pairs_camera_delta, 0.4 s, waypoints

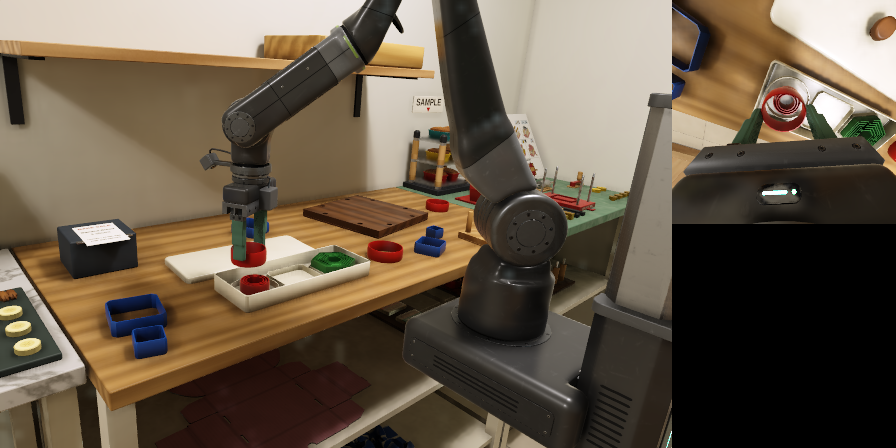R -154 41 891, -6 95 30, 32 -26 91, 63. Base. Camera 1270, 6 -95 -30

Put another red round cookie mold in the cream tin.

position x=+11 y=+16 z=+7 rotation rx=+0.0 ry=+0.0 rz=-0.1 grip=-4 | base forward=+0 left=+0 turn_left=+0.0
